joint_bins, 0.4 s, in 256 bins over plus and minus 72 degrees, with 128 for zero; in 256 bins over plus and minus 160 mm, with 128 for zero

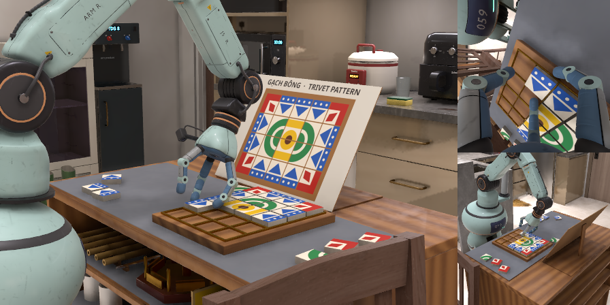R joints 1 35 105 -6 64 5, 343 -28 57, -52 -9 -85, 85 -6 -52, 73, tips 0 -44 147, 38 22 147, -38 22 147. Torso joints 286. Base. Camera -385 -1038 418, 61 76 -21, 78 -63 0

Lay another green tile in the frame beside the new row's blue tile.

127 124 125 129 132 135 130 128 128 128 128 128 128 128 128 128 128 128 128 128
